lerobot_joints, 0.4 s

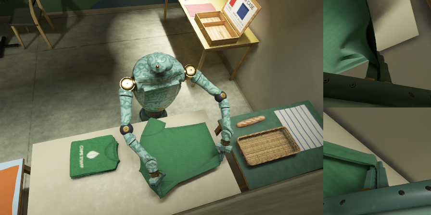R joints 73 20 -84 47 23 -29 -153, 780 -206 915, 88 6 -47, 39 -63 67, 3. L joints 75 44 -91 58 -68 24 104, 700 319 897, 69 -38 -62, 69 61 39, 3. Torso joints 342. Base. Camera 886 -345 2293, -46 23 -86, 32 95 8
{"right_j1.pos": 73.2, "right_j2.pos": 20.1, "right_j3.pos": -84.4, "right_j4.pos": 47.2, "right_j5.pos": 22.9, "right_j6.pos": -29.2, "right_j7.pos": -152.7, "right_grip.pos": 2, "left_j1.pos": 75.5, "left_j2.pos": 44.1, "left_j3.pos": -90.7, "left_j4.pos": 57.8, "left_j5.pos": -68.2, "left_j6.pos": 24.1, "left_j7.pos": 104.2, "left_grip.pos": 3, "t1.pos": 341.8, "forward.pos": 0.0, "left.pos": 0.0, "turn_left.pos": 0.0}

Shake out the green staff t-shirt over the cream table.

{"right_j1.pos": 77.0, "right_j2.pos": 22.0, "right_j3.pos": -86.8, "right_j4.pos": 56.2, "right_j5.pos": 36.2, "right_j6.pos": -41.6, "right_j7.pos": -156.5, "right_grip.pos": 3, "left_j1.pos": 73.3, "left_j2.pos": 43.2, "left_j3.pos": -87.0, "left_j4.pos": 54.8, "left_j5.pos": -67.6, "left_j6.pos": 26.7, "left_j7.pos": 91.4, "left_grip.pos": 3, "t1.pos": 341.8, "forward.pos": 0.2, "left.pos": 0.1, "turn_left.pos": 0.0}
